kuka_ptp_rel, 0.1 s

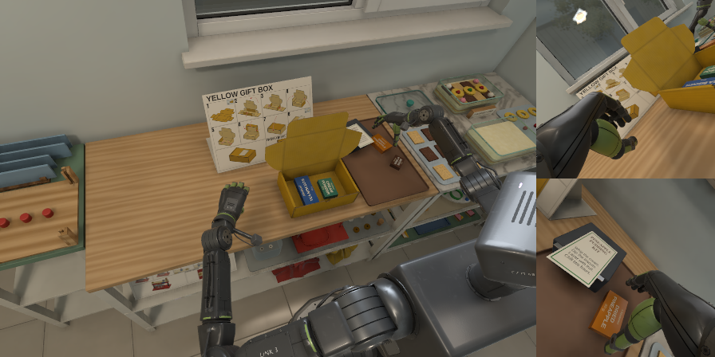R joints 57 32 -33 52 55 -63 -16, 671 -341 74, 1 0 -100, 96 28 1, 96, tips 15 -12 123, 21 106 124, 4 106 125, -12 107 122, -28 104 103. L joints -4 58 0 106 95 -29 -39, 501 322 117, 49 -30 -82, -70 42 -58, 25, tips 15 -27 125, 22 -67 125, 4 -67 126, -13 -67 121, -27 -70 109. Torso joints 392. Base. Camera -2 466 980, 53 -24 -82, -31 -95 7

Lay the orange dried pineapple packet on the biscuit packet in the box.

R: PTP_REL {A1 -0.36, A2 -0.31, A3 0.01, A4 -0.59, A5 -0.05, A6 0.72, A7 -0.36}
L: GRIP(25.0)
